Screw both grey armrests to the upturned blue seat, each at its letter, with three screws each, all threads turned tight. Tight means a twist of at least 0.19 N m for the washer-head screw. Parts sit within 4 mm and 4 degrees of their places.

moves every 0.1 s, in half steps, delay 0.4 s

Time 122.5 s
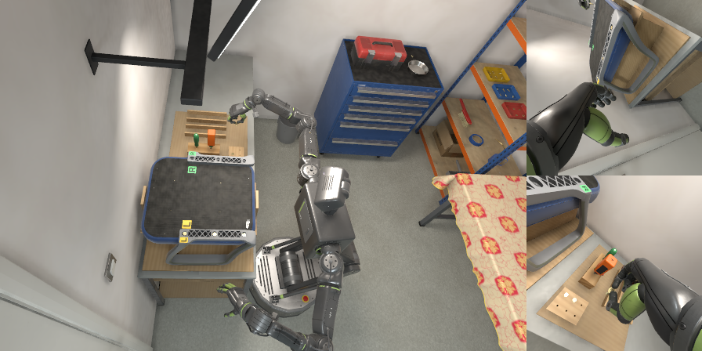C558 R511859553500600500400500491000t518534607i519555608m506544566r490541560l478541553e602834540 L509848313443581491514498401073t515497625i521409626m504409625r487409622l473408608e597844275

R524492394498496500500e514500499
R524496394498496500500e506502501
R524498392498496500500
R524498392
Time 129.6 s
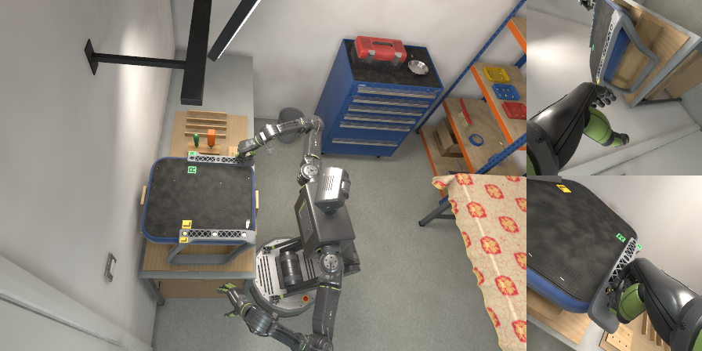C558 R522860492492599491402490485000t518534606i519554608m506544568r490542561l479540555e612835539 L509848313443581491514499401073t515497625i521409626m504409625r487409622l473408608e597844275

hold
Rt499501500l500500499
Rm500500499r500500499
Rl500501499
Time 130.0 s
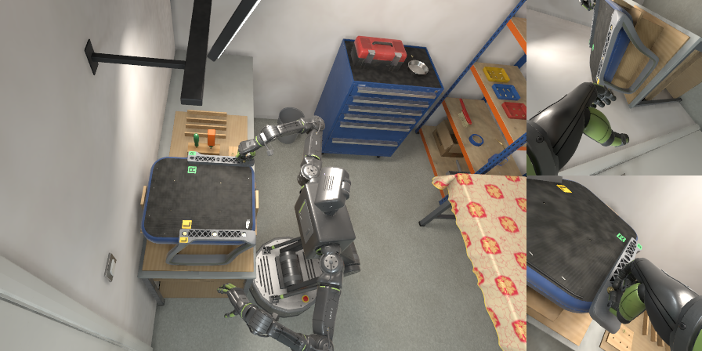C558 R523860492491599490402490485000t518535605i519555608m506544568r490542561l479540555e613835538 L509848313443581491514499401073t515497625i521409626m504409625r487409622l473408608e597844275

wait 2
R500492502e492506501
R500476500
R500464500i501496498
R500464500
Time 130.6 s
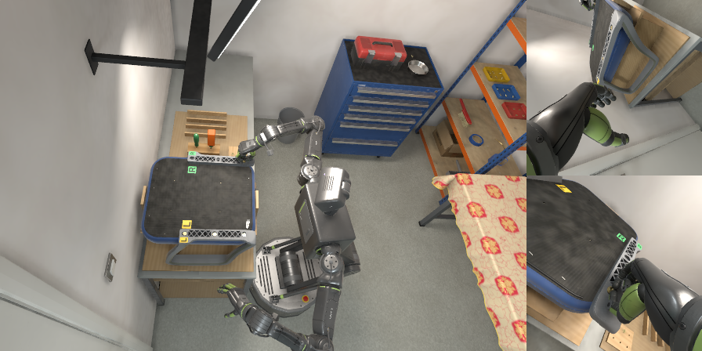C558 R523860492491599490402490485000t518535605i519555608m506544567r490541560l479541554e613835538 L509848313443581491514499401073t515497625i521409626m504409625r487409622l473408608e597844275

R502476500
Rm500500501
R500496500l500499501
hold
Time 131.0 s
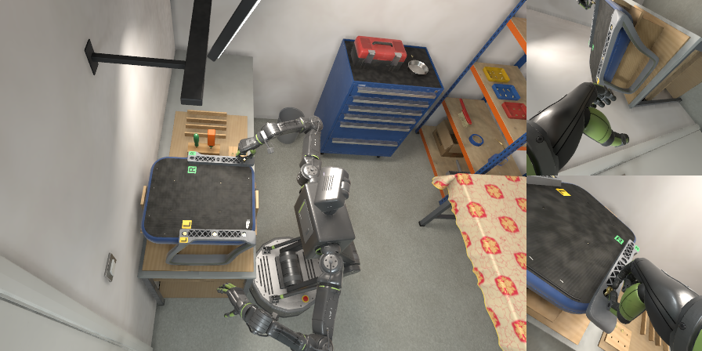C558 R523855492492599490402490485000t517535606i519554608m506544567r490541560l479541554e611836539 L509848313443581491514499401073t515497625i521409626m504409625r487409622l473408608e597844275

hold
hold
hold
hold
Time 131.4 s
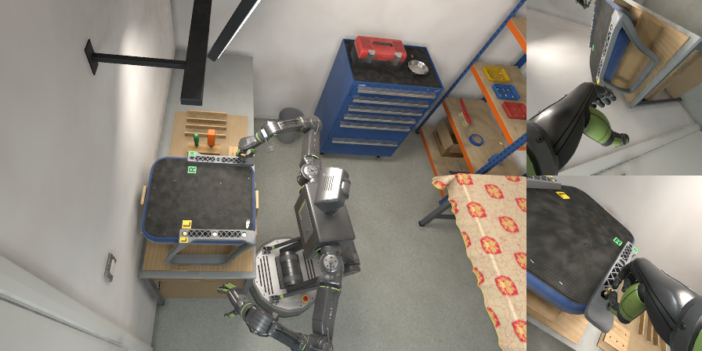C558 R523853492492599491402490485000t517534606i519554608m506544568r490541560l479540554e610835539 L509848313443581491514499401073t515497625i521409626m504409625r487409622l473408608e597844275

hold
R500508502498500496500
R498516504497500494500
R498516504
R500514502
R502514500
R502514498
R502516498
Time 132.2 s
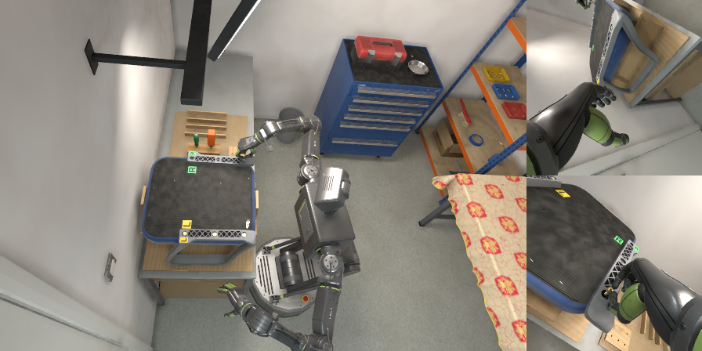C558 R522855492494599489401492485000t517534606i519554608m506544568r490541560l478540555e609835539 L509848313443581491514499401073t515497625i521409626m504409625r487409622l473408608e597844275

R502520498
R500524498
R498526498t500502500i500497501
R496526500t500503499i500497501
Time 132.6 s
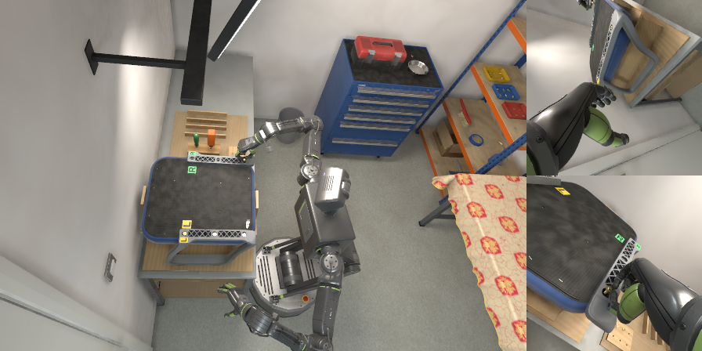C558 R522857492494599489401492485000t517535606i519554607m506544568r490541560l478540555e611835539 L509848313443581491514499401073t515497625i521409626m504409625r487409622l473408608e597844275

R494528499m500500499l500501499
hold
hold
hold
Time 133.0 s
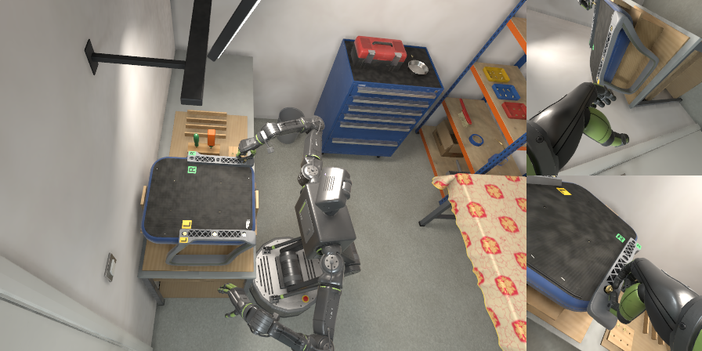C558 R523858492493599488401491485000t517534606i520553605m506544568r490541560l478540555e612835539 L510847313442581491514499401073t515497625i521409626m504409625r487409622l473408608e597844275

Rr499500499
hold
Rm500501499
hold
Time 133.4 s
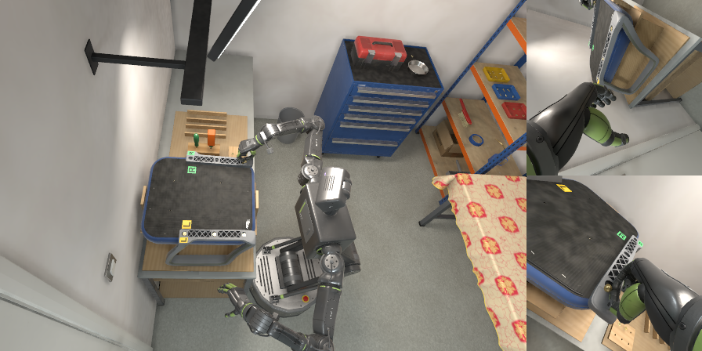C558 R524860493494599488401492485000t518536604i520550606m507544567r490541560l478541554e612835539 L509847313442581491514499401073t515497625i521409626m504409625r487409622l473408608e597844275

hold
R490494497
R492478497
R494466497
R500464498t500502500i500498500
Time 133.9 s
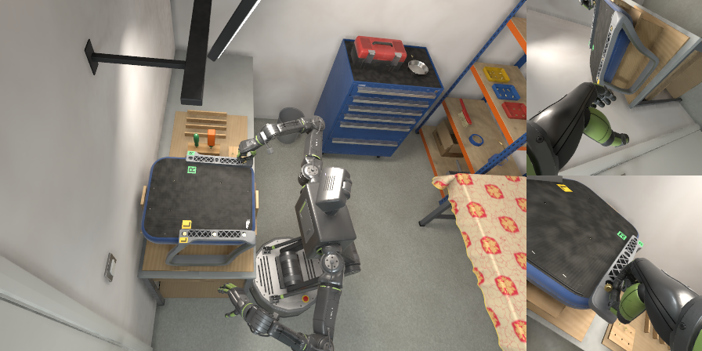C558 R524860492494599489401492485000t518536603i520550606m507545566r490541559l478541554e613835539 L509847313442581491514499401073t515497625i521409626m504409625r487409622l473408608e597844275

R502476498
Rt500502500
Rt500503500i500498499
hold
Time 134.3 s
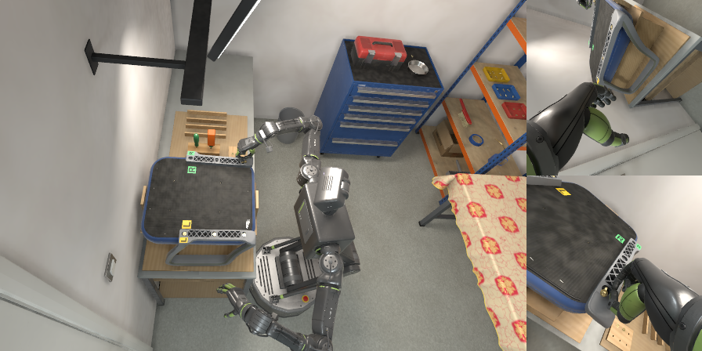C558 R522856492494599489401493485000t518537605i520551607m507545566r490541559l478541554e610835539 L508848313443581491514499401073t515497625i521409626m504409625r487409622l473408608e597844275

R492500497502500498500
R468506493508498497500i500499499m500500501l501500500
R445512491512496495500r500500501
R435518488515494493500m500499501l501500501
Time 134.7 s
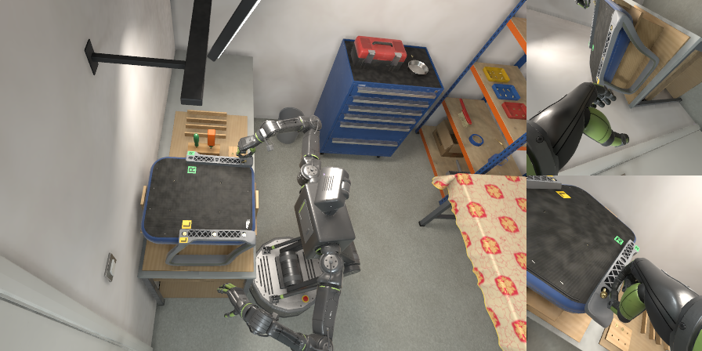C558 R523854492494599489401493485000t517538605i519550607m507545566r490541559l478541554e609835539 L509848313443581491514499401073t515497625i521409625m504409625r487409622l473408608e597844275

R443520489513496493500m500499501
R468522493508498497500
R492520499
R504514500
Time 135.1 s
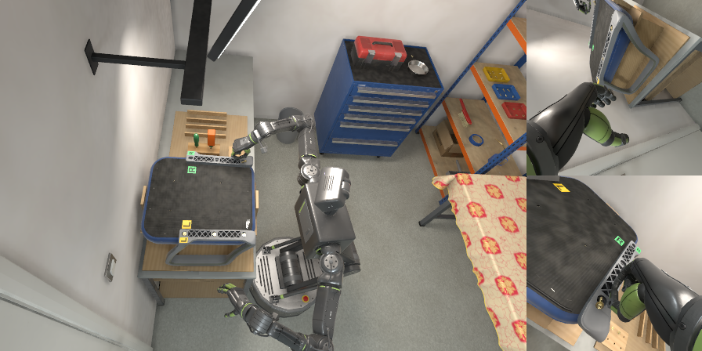C558 R515856491497600495402497483000t517539606i519550607m507544567r490541559l478541554e600834540 L509848313443581491514499401073t515497625i521409626m504409625r487409622l473408608e597844275

R506510501
hold
hold
R502500500l500499500
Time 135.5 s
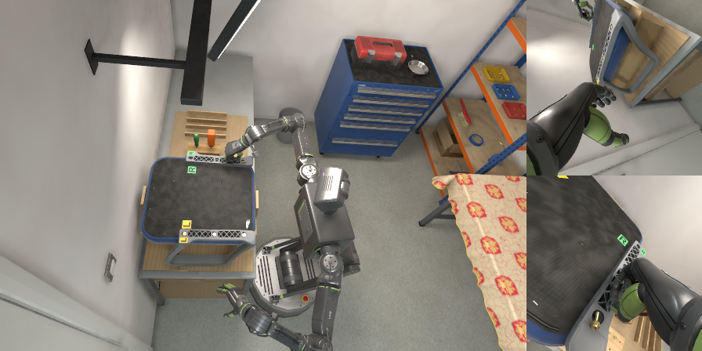C558 R508860490500600500402500481000t517539606i519550607m507543567r490541560l479541555e590833539 L508848313443581491514499401073t515497625i521409626m504409625r487409622l473408608e597844275

R504498502
R506498505
R506498505
R506498503
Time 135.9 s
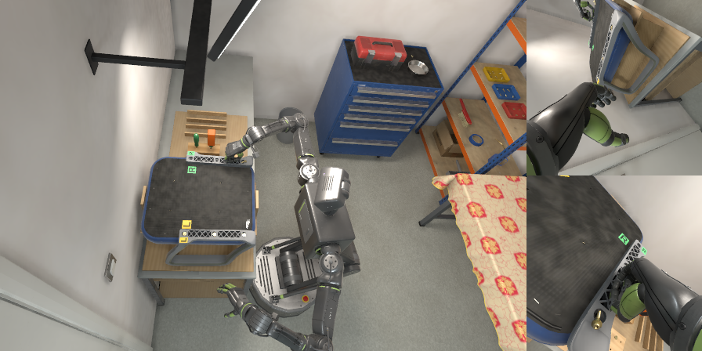C558 R509861490500600500402500481000t517539606i519550607m507543567r490541560l479541555e591833539 L509848313443581491514499401073t515497625i521409626m504409625r487409622l473408608e597844275

R506498501
hold
hold
hold
